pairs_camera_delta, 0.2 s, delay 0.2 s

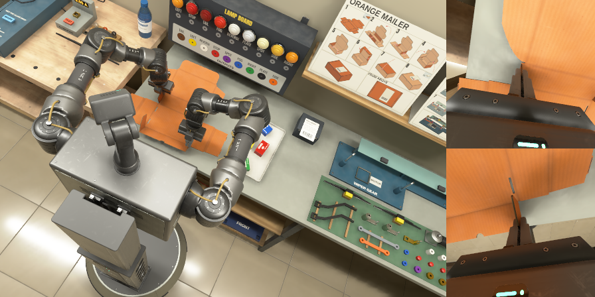R -156 -22 1472, -24 58 78, 92 40 -1, 2. L -294 -278 1587, -10 21 97, 92 40 0, 2. Base. Camera 1369, 18 -45 -88

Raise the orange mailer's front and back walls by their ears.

R: position x=+7 y=-18 z=+15 rotation rx=-12.3 ry=-5.3 rz=+0.4 grip=-2 | L: position x=-4 y=+11 z=-17 rotation rx=+16.3 ry=+7.9 rz=+0.0 grip=-2 | base forward=+0 left=+0 turn_left=+0.0
